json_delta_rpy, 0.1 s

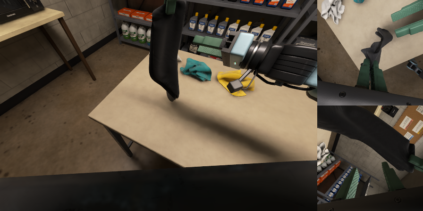R 520 -143 1140, 66 74 -12, -47 53 71, 48. L 530 -48 1231, 23 4 -97, -95 -23 -23, 5. Base. Head -3 54. Camera 175 -4 1329, 58 -3 -81, -5 -100 0

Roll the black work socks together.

{"right": {"position": {"x": -1.5, "y": 1.2, "z": 4.5}, "rotation": {"roll": -1.1, "pitch": -3.4, "yaw": 1.3}}, "left": {"position": {"x": -0.1, "y": -0.8, "z": 2.2}, "rotation": {"roll": 0.2, "pitch": -0.3, "yaw": -3.3}, "grip": 0.06}}
